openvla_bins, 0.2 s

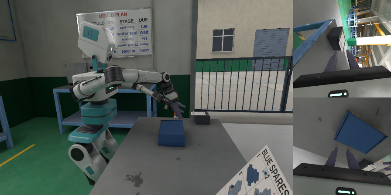R 198 113 1024, 40 87 28, -18 -22 96, 36. L 311 98 1429, 76 37 -54, 20 -91 -35, 36. Base. Camera 544, -4 -97 -23

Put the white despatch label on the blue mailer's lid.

128 128 128 129 128 128 72 133 127 137 124 135 112 73 128 128 128
